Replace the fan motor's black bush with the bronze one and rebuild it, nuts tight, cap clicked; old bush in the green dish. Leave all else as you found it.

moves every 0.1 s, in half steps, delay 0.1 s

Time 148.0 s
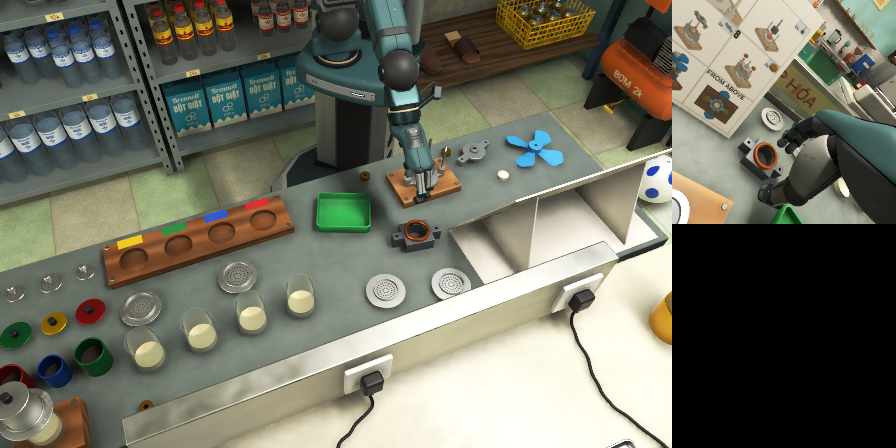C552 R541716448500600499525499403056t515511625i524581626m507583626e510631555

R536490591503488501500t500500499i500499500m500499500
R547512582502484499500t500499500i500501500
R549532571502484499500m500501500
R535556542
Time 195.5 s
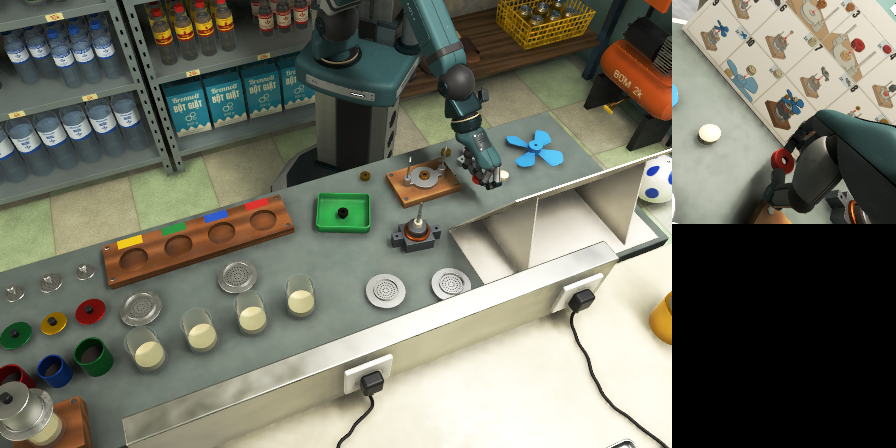C552 R579734462500600500551500414015t517526607i517567608m506544563e524635550

R407484489500518500500
R405494517500514500500
R414502544500512500500
R430514555501508502500
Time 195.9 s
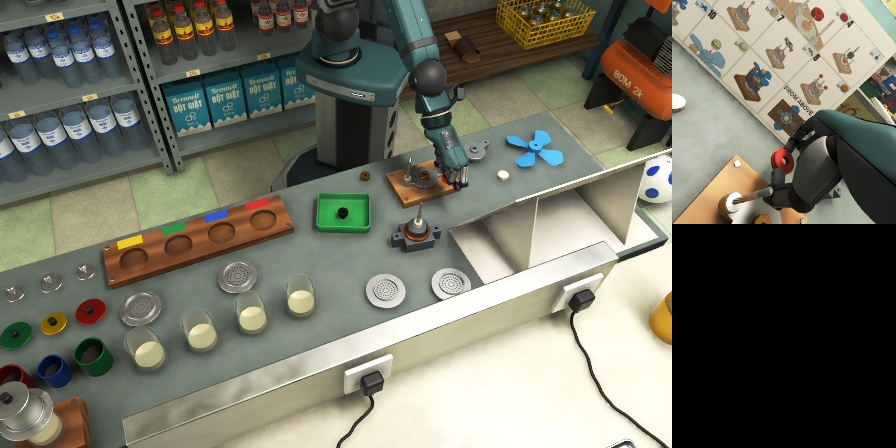C552 R561732462500600500540500408015t517526607i517567608m506545563e517632554

R450524551501504502500
R469526535
R485518515
hold
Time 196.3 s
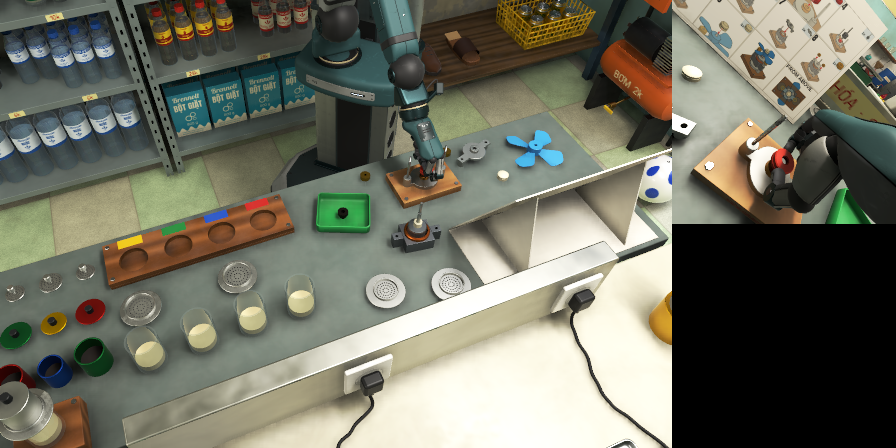C552 R552736472500600500537500407015t517526607i517567608m506545563e512629561

R499502498
hold
R500500500
hold
R500502500
R500506500497498499500
